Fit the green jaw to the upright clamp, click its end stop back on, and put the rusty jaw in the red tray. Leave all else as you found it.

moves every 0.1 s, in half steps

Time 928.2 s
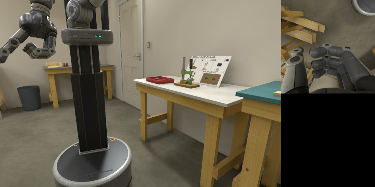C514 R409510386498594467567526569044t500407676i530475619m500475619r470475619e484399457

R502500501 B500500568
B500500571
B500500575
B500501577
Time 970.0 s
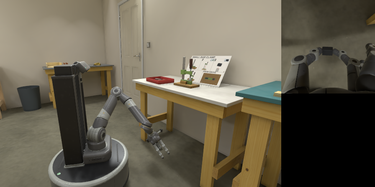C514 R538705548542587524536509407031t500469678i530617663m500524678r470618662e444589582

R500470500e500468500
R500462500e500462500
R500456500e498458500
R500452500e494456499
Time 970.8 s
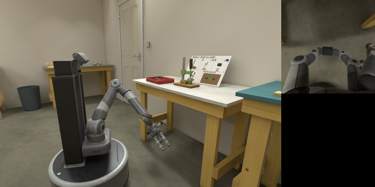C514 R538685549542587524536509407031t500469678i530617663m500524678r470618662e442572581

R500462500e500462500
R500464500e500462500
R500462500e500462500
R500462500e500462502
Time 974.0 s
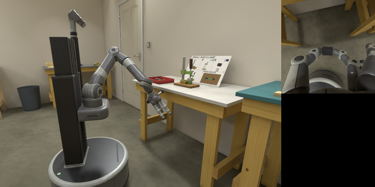C514 R538617549542587524536509407031t500469678i530617663m500524678r470618662e443503581

R500462500e500460500
R500464500e502462502
R500470500e506466503
R500478500e506474503
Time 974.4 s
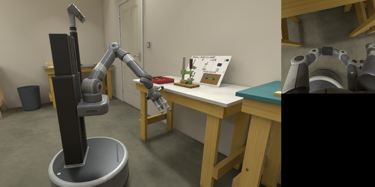C514 R538610549542588524536509407031t500469678i530617663m500524678r470618662e443494582

R500484500e502482500
R500490498e500490500
R500494498e498496500
Re498498500
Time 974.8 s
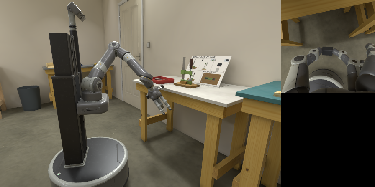C514 R538608548542588524536509407031t500469678i530617663m500524678r470618662e444492582

hold
hold
R500476502501500496500
R501450504503498492500
R501420506506498489500
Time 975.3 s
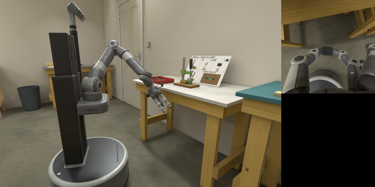C514 R538602549544586525536509407031t500469678i530617663m500524678r470618662e440489580

R503398507506498487500
R503384509507496485500e430452469
R505378509507496483500e430460471
R505376509509496481500e430466471
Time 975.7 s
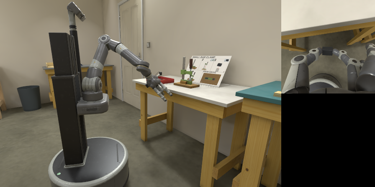C514 R539577551553579530539509408031t500469678i530617663m500524678r470618662e425479574

R505376509509494481500
R506376509507494483500
R508376512507496483500
R514376515509496481500
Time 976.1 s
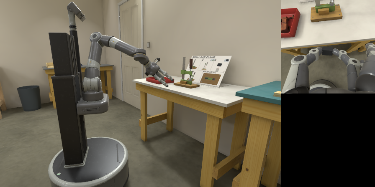C514 R540550553562569537543508410031t500469678i530617663m500524678r470618662e412475570

R521376520510496479500
R532382528510494479500
R540388538510494479500
R555398544510494477500e507488481
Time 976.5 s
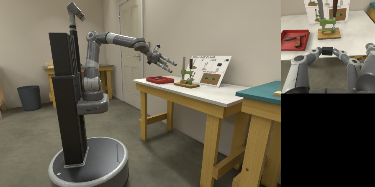C514 R546524559570557543548508412031t500469678i530617663m500524678r470618662e408473567

R566408554510494477500e520488479
R577426560510496479500e535492484
R585440568510496479500
R593454573510496479500
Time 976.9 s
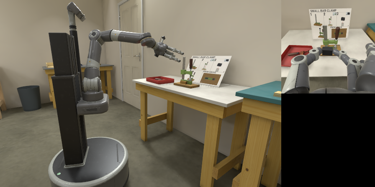C514 R560508570575545549552506415031t500469678i530617663m500524678r470618662e415471564

R597464574509498481500
R597468574507498481500
R593472573507498481500
R584482564507498483500
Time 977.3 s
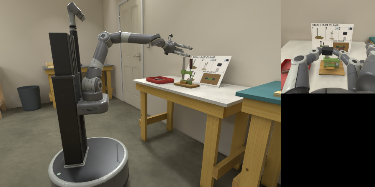C514 R581500587579532553555504416031t500469678i530617663m500524678r470618662e432476567

R570496553506498487500
R545514532506500491500
R520530516503500494500
R505524505
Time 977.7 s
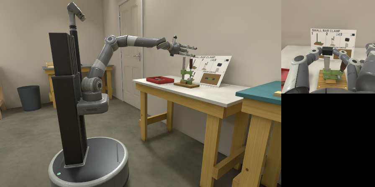C514 R594501596580523555556503417031t500469678i530617663m500524678r470618662e441481571

hold
hold
hold
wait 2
R498506500500500502500
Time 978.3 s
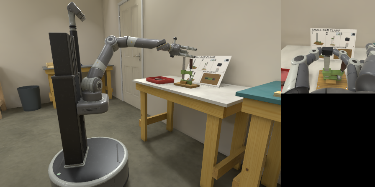C514 R594502596580523555556503417031t500469678i530617663m500524678r470618662e441482572

R496512499499498504500
R496510499
hold
hold
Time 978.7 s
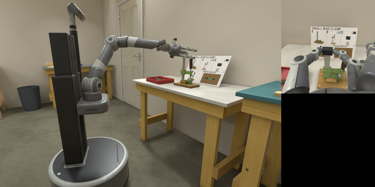C514 R594504596579524556557503418031t500469678i530617663m500524678r470618662e441482571

hold
R500500500
R500502502500500502500
R500506502
R500508500
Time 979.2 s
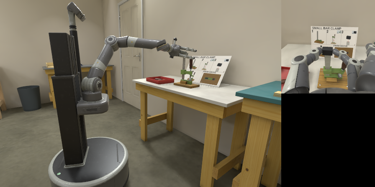C514 R594504597579525556557504418031t500469678i530617663m500524678r470618662e441482571

R500510498
R500510500
R500510500
hold
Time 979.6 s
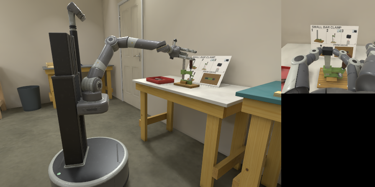C514 R594507597579525556557504418031t500469678i530617663m500524678r470618662e441482572

hold
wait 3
R498498500
hold
hold
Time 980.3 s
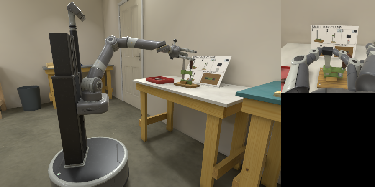C514 R594507596579525556557504418031t500469678i530617663m500524678r470618662e441482572

hold
Rt500492500i500503498m500504500r500504497
Rt500492499m500504499
Ri500503498r500504497
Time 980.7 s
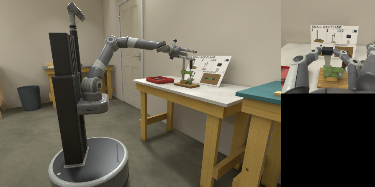C514 R594507597579525556557504418037t500465678i530619661m500526678r470621660e441482572

Rt500492499i500503498m500505500r500504497
Rt500493499i500503498m500506500
Rt500496499i500503498m500507501
Rt500499499i500502498m500507500r500501499
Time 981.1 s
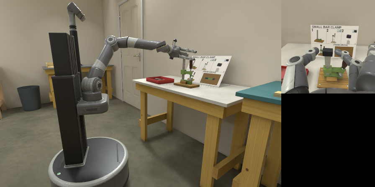C514 R593507597579525556557504418051t500458677i530623658m500532678r470625657e441482572

Rt500501499m500506500r500502498
Ri500503497
Ri500503497r500503497
Rt500501500i500503497
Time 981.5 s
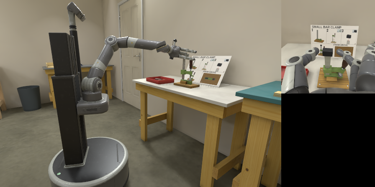C514 R593507597579525556557504418056t500459676i530622659m500538678r470625657e441482572

Ri500503497
R500500500498500502500i500506495r500501499
R502500502490500510500i500506495
R505500505484500520500
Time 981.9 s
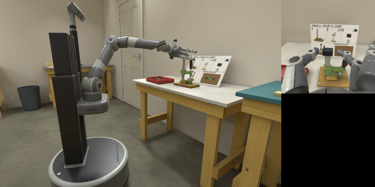C514 R593507597579527555557503418055t500459676i530623658m500538678r470625657e442482572

R507500507479500525500i500499500
R509500508477500528500i500500499
R507500505477502524500i500502498
R506502503482502519500i500506495
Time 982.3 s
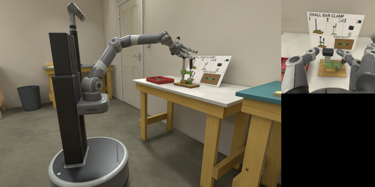C514 R595508598571552548556500417055t500459676i530621660m500538678r470624657e449485571

R504500503490502510500i500506495
R502500498497500504500i500503497
Ri500499501
Ri500500499
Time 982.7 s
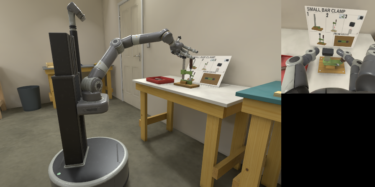C514 R596508598568557545556500417055t500459676i530624657m500538678r470624657e451487571

Rt500511500m500490500
Rt500519499m500488499
Rt500524495i500505495m500484496
Rt500524493i500506495m500484495
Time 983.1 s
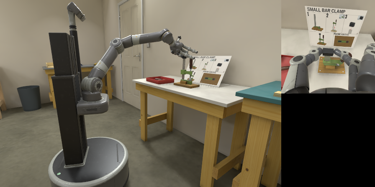C514 R595508598568557546556500417032t500472676i530621660m500528677r470624657e451487571

Rt500525491m500484495
Rt500525490i500503497m500484495
Rt500526489i500499501
Rt500524489m500482494
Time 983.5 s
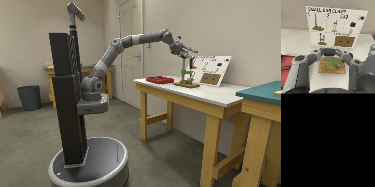C514 R595508599568557546556500417030t500478674i530626656m500531677r470624657e451487571

hold
Rt500522490m500480494
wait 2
R503500492
R503504494
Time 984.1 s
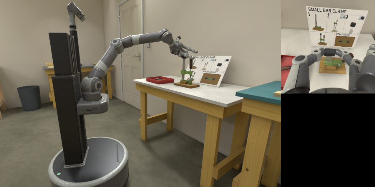C514 R595508600568557546556500417029t500478674i530624657m500531677r470624657e451487571

R501508494
R501512494
R503516494
R503520494
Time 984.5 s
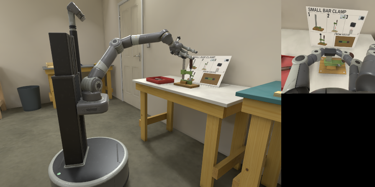C514 R595508600569556546556500417029t500479674i530624657m500532677r470624657e450487572

R503520492
R503520492
hold
hold
R503526496
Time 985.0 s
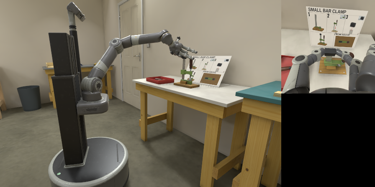C514 R595509600569556546556499417029t500479674i530624657m500532677r470624657e450487572

R502530498
hold
R505528497
hold
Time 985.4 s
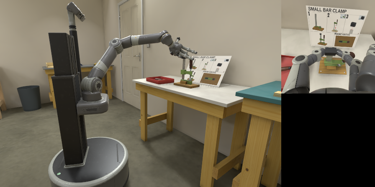C514 R594510600569556546556499417029t500480673i530624657m500533677r470624657e450487573

hold
R505516497
R505510497
R503504496499500504500
R502498498
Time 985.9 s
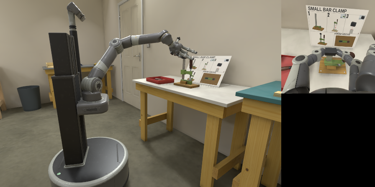C514 R595509600569557545556499417029t500480673i530624657m500533677r470624657e450487572

hold
R503498496
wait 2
R503496496
R503494496
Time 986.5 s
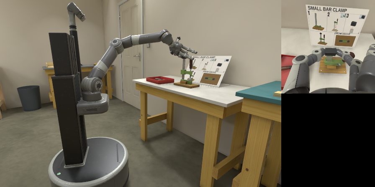C514 R595509600568558545556499417029t500480673i530624657m500533677r470624657e450487572

hold
R503494496
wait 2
Rt500481502i500501499m500513501
Rt500480502m500515501
R502494498t500479503m500517502
Rt500478501m500514500
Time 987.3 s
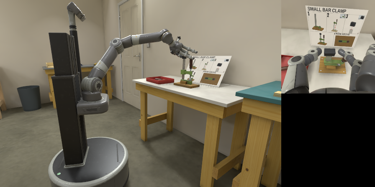C514 R595508599568558545555500417052t500467675i530624658m500543678r470624657e451487572

Rt500481500i500502498m500506499
Rt500488500m500501499
hold
hold
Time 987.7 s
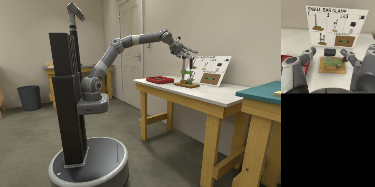C514 R595508600568558545556500417079t500448676i530624658m500551678r470624657e451487572

Rt500499500
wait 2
R484488489
R467474478e470480499
R449458467e455472492
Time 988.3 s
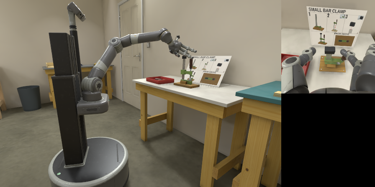C514 R591505597568557545556500417080t500448676i530624658m500551678r470624657e447484571

R440454461
R435452456
R433452456
R434458460498500502500
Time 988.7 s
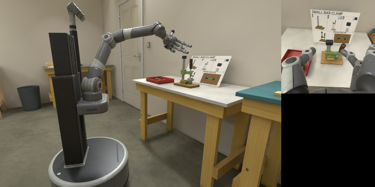C514 R577495588568557546556500417080t500448676i530624658m500551678r470624657e434476567

R440460463
R453468469
R467478478
R484490489
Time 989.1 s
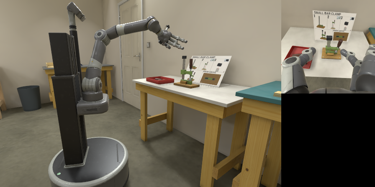C514 R567488582568557545555499417080t500448676i530624658m500551678r470624657e424471562

hold
R500500498500500502500
hold
hold
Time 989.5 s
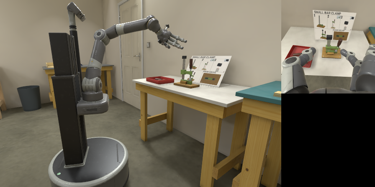C514 R566488581568558545555500417080t500448676i530624658m500551678r470624657e424471562

hold
hold
hold
hold
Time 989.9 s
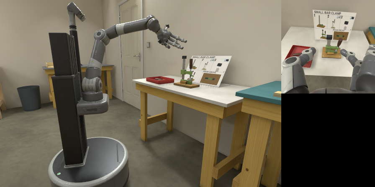C514 R566488581568558545555500417080t500448676i530624658m500551678r470624657e424471562

hold
hold
hold
hold
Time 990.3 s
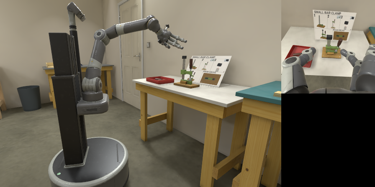C514 R566488581568558545555500417080t500448676i530624658m500551678r470624657e424471562

done
